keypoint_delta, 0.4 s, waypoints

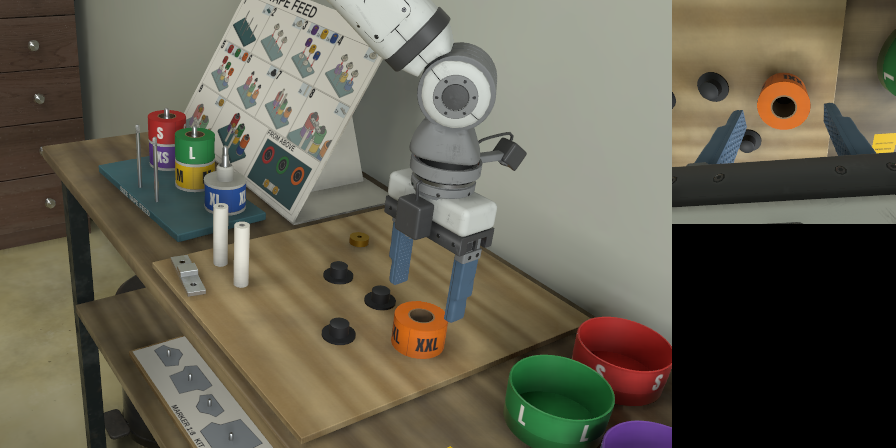R 127 422 696, -1 100 -1, 61 0 -79, 76. Camera 1319, 3 45 89, 100 -7 0

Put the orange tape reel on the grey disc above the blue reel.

R499527501500500499499500499
